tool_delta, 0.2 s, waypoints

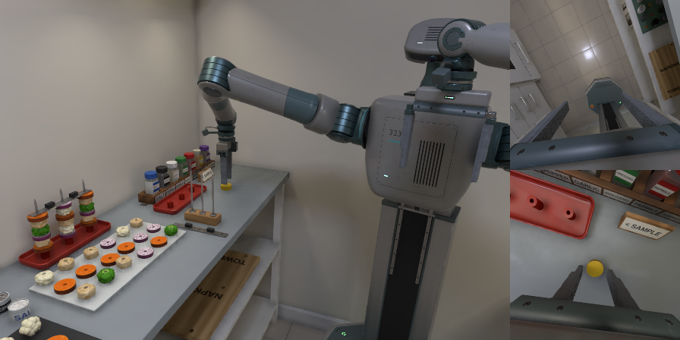R -108 517 1386, 0 100 0, 19 0 98, 58. L 396 234 717, 0 100 0, -80 0 60, 128. Base. Camera 563, 1 32 95, 100 -2 0

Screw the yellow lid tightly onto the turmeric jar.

R501500512 L500500500
